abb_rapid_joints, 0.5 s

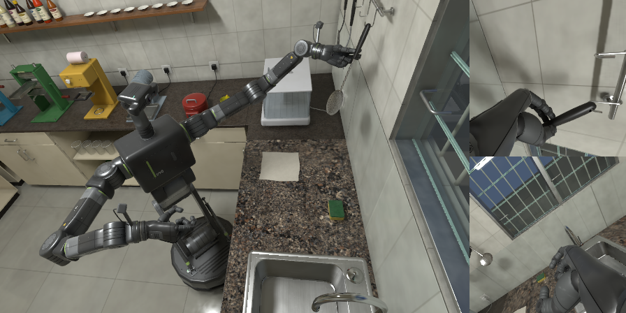R joints 90 53 -66 102 -60 41 -125, 469 -61 487, -25 92 -31, 97 26 0, 22, tips 17 21 106, 17 73 107, 6 43 74, -10 40 66, -22 39 60. L joints 125 78 -69 47 -90 51 -79, 443 761 684, 90 -23 37, -41 -76 51, 7, tips 15 -34 125, 23 -56 126, 6 -57 125, -10 -43 55, -22 -42 51. Torso joints 382. Camera 990 -138 1206, -61 33 -72, 60 79 -15
T_ROB_R: MoveAbsJ [89.6,52.8,-65.6,101.7,-60.0,41.0,-124.9], vmax, fine, tool0;
T_ROB_R: g_MoveTo 22.1;
T_ROB_R: Set_thumb [16.8,21.0,106.3];
T_ROB_R: Set_index [16.5,72.8,107.5];
T_ROB_R: Set_middle [6.3,43.4,74.0];
T_ROB_R: Set_ring [-9.8,39.9,65.9];
T_ROB_R: Set_little [-21.6,38.8,60.0];
T_ROB_L: MoveAbsJ [125.2,78.0,-69.0,47.0,-89.9,51.2,-78.9], vmax, fine, tool0;
T_ROB_L: g_MoveTo 7.4;
T_ROB_L: Set_thumb [15.4,-34.0,124.5];
T_ROB_L: Set_index [23.4,-55.9,125.9];
T_ROB_L: Set_middle [6.0,-57.0,124.8];
T_ROB_L: Set_ring [-9.9,-43.1,55.5];
T_ROB_L: Set_little [-22.0,-42.1,50.5];
Set_torso [382.4];

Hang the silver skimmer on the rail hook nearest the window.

T_ROB_R: MoveAbsJ [89.6,52.8,-65.6,101.7,-60.0,40.9,-124.9], vmax, fine, tool0;
T_ROB_R: g_MoveTo 22.0;
T_ROB_R: Set_thumb [17.2,21.6,106.5];
T_ROB_R: Set_index [16.5,72.9,107.4];
T_ROB_R: Set_middle [6.3,43.4,74.1];
T_ROB_R: Set_ring [-9.8,39.9,65.8];
T_ROB_R: Set_little [-21.4,38.8,60.0];
T_ROB_L: MoveAbsJ [124.8,73.6,-65.1,32.9,-82.5,50.6,-108.1], vmax, fine, tool0;
T_ROB_L: g_MoveTo 0.0;
T_ROB_L: Set_thumb [19.6,-52.1,118.5];
T_ROB_L: Set_index [22.3,-46.5,122.7];
T_ROB_L: Set_middle [5.5,-48.1,120.7];
T_ROB_L: Set_ring [-10.0,-43.3,55.1];
T_ROB_L: Set_little [-21.6,-42.1,50.6];
